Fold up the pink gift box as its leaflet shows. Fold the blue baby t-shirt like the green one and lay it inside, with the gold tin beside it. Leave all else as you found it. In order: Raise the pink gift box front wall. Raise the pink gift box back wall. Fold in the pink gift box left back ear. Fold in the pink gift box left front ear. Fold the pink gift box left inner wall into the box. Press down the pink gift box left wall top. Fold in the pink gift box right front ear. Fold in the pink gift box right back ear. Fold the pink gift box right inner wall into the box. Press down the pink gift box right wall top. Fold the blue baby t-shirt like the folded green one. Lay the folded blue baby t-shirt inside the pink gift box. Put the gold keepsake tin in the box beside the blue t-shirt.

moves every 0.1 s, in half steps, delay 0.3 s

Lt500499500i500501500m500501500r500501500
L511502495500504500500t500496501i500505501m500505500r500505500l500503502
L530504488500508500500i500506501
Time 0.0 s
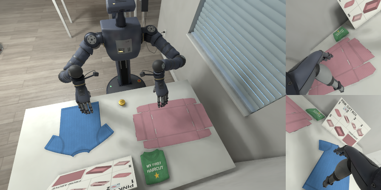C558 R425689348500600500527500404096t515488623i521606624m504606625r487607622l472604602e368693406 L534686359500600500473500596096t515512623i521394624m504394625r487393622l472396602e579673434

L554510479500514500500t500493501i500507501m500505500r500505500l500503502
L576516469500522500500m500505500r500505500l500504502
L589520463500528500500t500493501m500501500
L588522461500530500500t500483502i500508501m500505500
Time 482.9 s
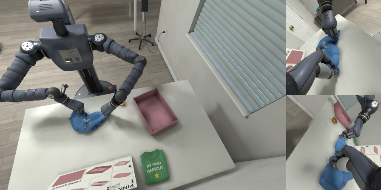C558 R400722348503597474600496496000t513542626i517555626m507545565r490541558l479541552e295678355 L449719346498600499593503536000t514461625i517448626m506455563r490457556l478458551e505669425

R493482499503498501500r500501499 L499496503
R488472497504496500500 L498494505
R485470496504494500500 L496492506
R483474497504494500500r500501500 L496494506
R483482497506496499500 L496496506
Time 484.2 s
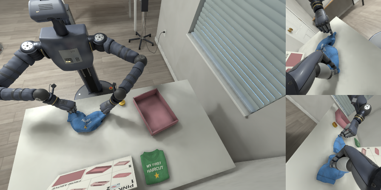C558 R390714346505598483600496508000t513542626i517555626m507546563r490543556l478542551e285672358 L448716350498600499594503533000t514461625i517448626m506455563r490457556l478458551e506669426

R460500490507488501500 L494500511500506500500
R465500492505488502500 L494498511500506500500
R470502492505490502500 L496500511500506500500
R472502493506490504500 L495502509500504500500
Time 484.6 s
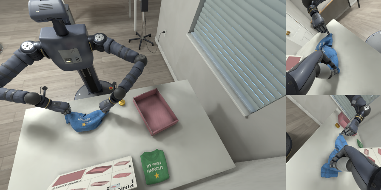C558 R382714344505599488599496515000t513542626i517554626m507546563r490543556l478542551e278671362 L447716352498600499596503528000t514461625i517448626m506455563r490457556l478458551e506668427

R475506494506490504500 L495506509500504500500
R478510495505490502500 L495508509500504500500
R479514497507490501500 L495510509500504500500
R480516496507490501500 L494512507
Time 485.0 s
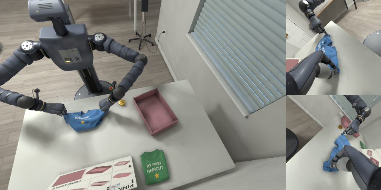C558 R374714343505600493597497524000t513542626i517554626m507546563r490543556l478542551e275671364 L446716354498600499597503524000t514461625i517448626m506455563r490457556l478458551e506668428

R482518495505490502500 L496514506500504500500
R483520497505488502500 L497514508
R488514499 L498510505
R496506500 L499504503500502500500
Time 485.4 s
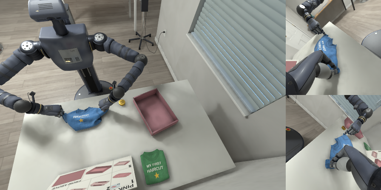C558 R369717342504600499595496531000t513542626i517554626m507546563r490543556l478542551e274672365 L445718356498600499598503521000t514461625i517448626m506455563r490457556l478458551e506669428

hold
hold
hold
R500500500500498500500
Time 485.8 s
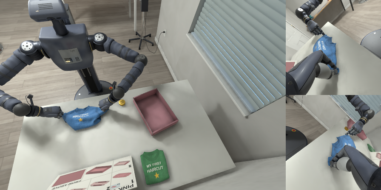C558 R367720341504600501593496536000t512545625i517552626m507546563r490543556l478542551e274674366 L444721357498600499598503520000t514461625i517448626m506455563r490457556l478458551e506670428

hold
Rt506520493i503482493m500499500 Lt504479492
Rt505510496i501490496m500500502r500499502l500499501 Lt503487495i502512495m500501503r500501502l500500501
Rt504494499i500505499m500497505r500498505l501498505 Lt502501498i500497499m500502507r500502506l501502505
Rt504486500i498515501m500499506r500496507l500499505 Lt501510500i498487500m500501507r501503507
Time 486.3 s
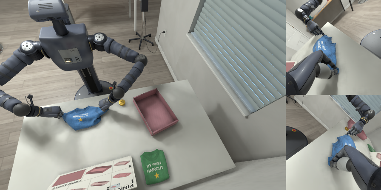C558 R367720341503600501593496536000t511545625i517552626m506546563r490543556l478542551e274674366 L444720357498600499598503519000t514461625i517448626m506455563r490457556l478458551e506670428

Rt503486499i498517501m500498508r500498507l500499504 Lt502511500i499486499m500500506r500501507l501502506
Rt501489500i499510500m500498505 Lt501510501i498488500m500499504l500501504
Rm500499504r500501503l500500502 Lt500504500i499496500m500500502r500500502
Lm500500502r500500502
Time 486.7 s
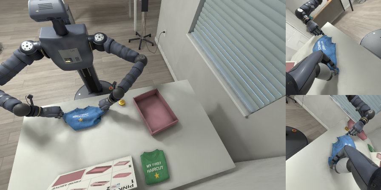C558 R367720342503600501593496536000t514539624i516555625m506544567r490541561l479540555e274674366 L444720357498600499598503519000t514463624i516445625m506457568r490460561l479460555e506670428

Lt500499500i500501500m500500502r500500501
Rm500501501l501500501
hold
hold
R500488500l500499501 L500488500
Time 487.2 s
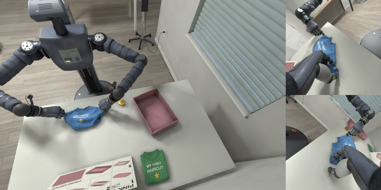C558 R367720342503600501593496536010t515528624i515565625m507543573r490540566l478540558e274674366 L444721357498600499598503519012t515472624i515434625m507457573r490460566l478461559e506670428

R500476500e498484496 L500476500
R500474500 L500474500
R500480500 L498482501
R504490503495496498500 L493490503496504500500
R510496507489494496500 L484496503490510498500
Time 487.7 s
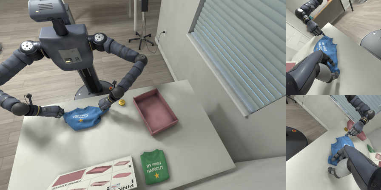C558 R367718341503600501593496537011t515528624i515565625m507543574r490541566l479539559e274672365 L444718357498600499598503519011t515472625i515434625m507456574r490460566l478461559e506669428

R518498514489492494500 L474498506486512498500e499498498
R526498519488490493500 L463500506486512498500e497498495
R534500522488490493500 L451500508486510498500e495500489
R540502525487490495500 L440500508487512500500e492504482
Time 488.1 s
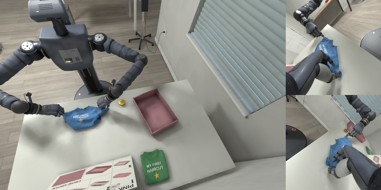C558 R368715342505600497592497539011t515528624i515565625m507543574r490541566l478539559e274671365 L443716357498600495599503516011t515472625i515434625m507456574r490460566l478461559e507669428

R547502531487490495500 L431500508487512500500e488504475
R549500530489492494500 L431500508487510500500e487500473
R532498521493496494500 L454500506491506500500e492502484
hold
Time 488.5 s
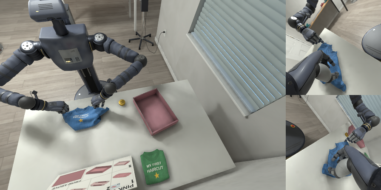C558 R376715347510599488588497547011t515528624i515565625m507543574r490541566l478539559e276672364 L431715359498599484600503506011t515472625i515434625m507456574r490460566l478461559e506669426

R500500500
L500498500
R499502498500498500500 L500500500500502500500
R499506498500488500500 L495506498500510500500
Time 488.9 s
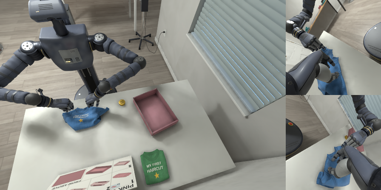C558 R382715350513598483587497549011t515528624i515565625m507543574r490541566l478539559e280673362 L423716359498598479600502502011t515471625i515434625m507456574r490460566l478461559e504669422

R500512496500480500500 L491514495500518500500
R499516494500476500500 L493516494500522500500
R497518495500476500500 L495516498500522500500
R499516498500484500500 L498516501500514500500
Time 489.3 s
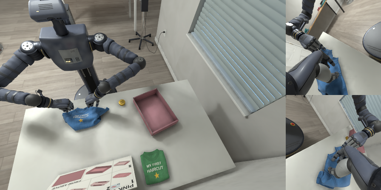C558 R382715350514598484585497552011t515528624i515565625m507543574r490541566l478539559e280673361 L422716359497598479600502499011t515471625i515434625m507456574r490460566l478461559e503670422

R500516500 L498516501500506500500
R501516502 L498516501
R500516500 L500516500
hold
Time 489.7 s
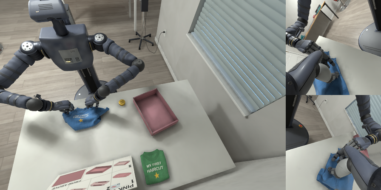C558 R382719349516598486576496565011t515528624i515565625m507543574r490541566l478539559e283676360 L421720359494598479599503485011t515471625i515434625m507456574r490460566l478461559e501672419

hold
L500506500
R500502500t501500500 Lt501501500
hold
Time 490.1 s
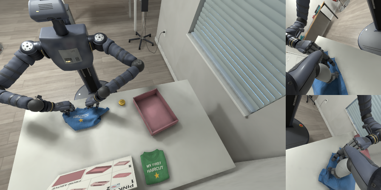C558 R382722349516598486576497565011t514528624i515565625m507543574r490541566l478539559e283677361 L421722359494598479599502484011t514471624i515434625m507456574r490460566l478461559e501673419

R500504500
L502508499
R500504500
R500506500 Lt502501500
hold
Rt502500500
hold
Lt501498500i500503500
L500508500t501493499i501508498m500500498r500500498l501500499
Lt502488497i502512496m500500497r500500497l501500497
Rt503500501 Lt502490498i502509497m500500497
Rt501504500i500495500 Lt502490497i501508497m500500497r500500497
